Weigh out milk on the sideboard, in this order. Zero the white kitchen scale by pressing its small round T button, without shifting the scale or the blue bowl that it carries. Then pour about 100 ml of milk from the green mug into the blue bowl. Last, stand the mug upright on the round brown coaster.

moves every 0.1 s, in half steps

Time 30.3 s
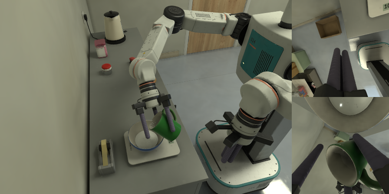C543 R510651357524566429507572570091e533596493 L558646327482597484481512597008e657584291

hold
hold
hold
hold
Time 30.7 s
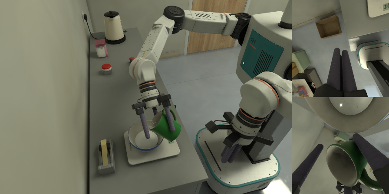C543 R510651357524566429507572570091e533596493 L558646327482597484481512597008e657584291

hold
hold
hold
hold
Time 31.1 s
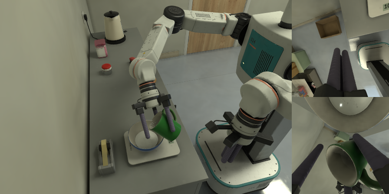C543 R510651357524566429507572570091e533596493 L558646327482597484481512597008e657584291

hold
hold
hold
hold
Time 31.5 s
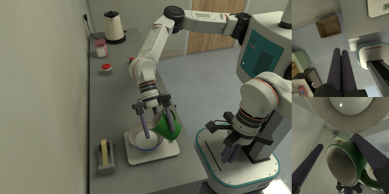C543 R510651357524566429507572570091e533596493 L558646327482597484481512597008e657584291

hold
hold
hold
hold
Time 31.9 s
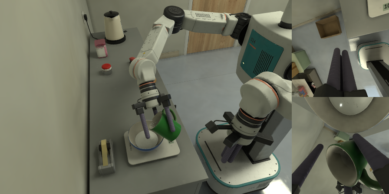C543 R510651357524566429507572570091e533596493 L558646327482597484481512597008e657584291

hold
hold
hold
hold
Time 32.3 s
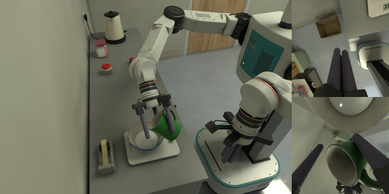C543 R510651357524566429507572570091e533596493 L558646327482597484481512597008e657584291

hold
hold
hold
hold
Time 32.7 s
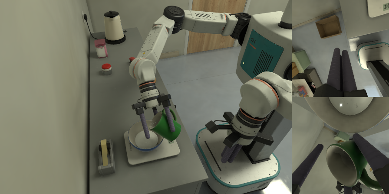C543 R510651357524566429507572570091e533596493 L558646327482597484481512597008e657584291

hold
hold
hold
hold
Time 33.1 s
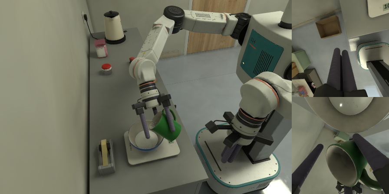C543 R510651357524566429507572570091e533596493 L558646327482597484481512597008e657584291

hold
hold
hold
hold
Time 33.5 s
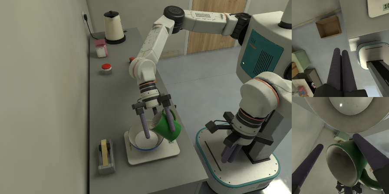C543 R510651357524566429507572570091e533596493 L558646327482597484481512597008e657584291

hold
hold
hold
hold
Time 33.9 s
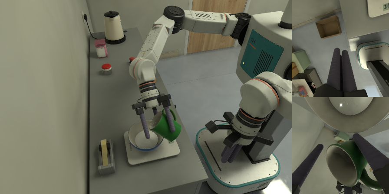C543 R510651357524566429507572570091e533596493 L558646327482597484481512597008e657584291

hold
hold
hold
hold
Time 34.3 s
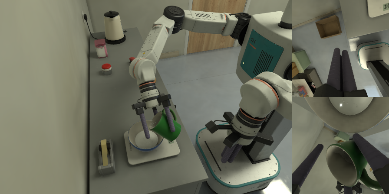C543 R510651357524566429507572570091e533596493 L558646327482597484481512597008e657584291

hold
hold
hold
hold
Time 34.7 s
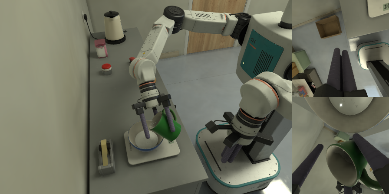C543 R510651357524566429507572570091e533596493 L558646327482597484481512597008e657584291

hold
hold
hold
hold
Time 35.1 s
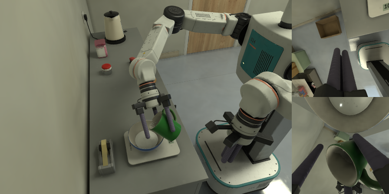C543 R510651357524566429507572570091e533596493 L558646327482597484481512597008e657584291

hold
hold
hold
hold
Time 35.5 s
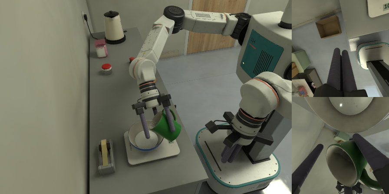C543 R510651357524566429507572570091e533596493 L558646327482597484481512597008e657584291

hold
hold
hold
hold
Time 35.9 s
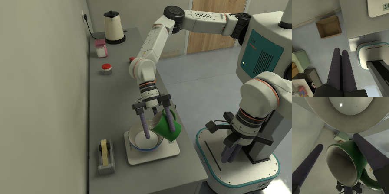C543 R510651357524566429507572570091e533596493 L558646327482597484481512597008e657584291

R506494511501500501500
R510492519502500504500
R508490539502500507500
R504492562503500511500
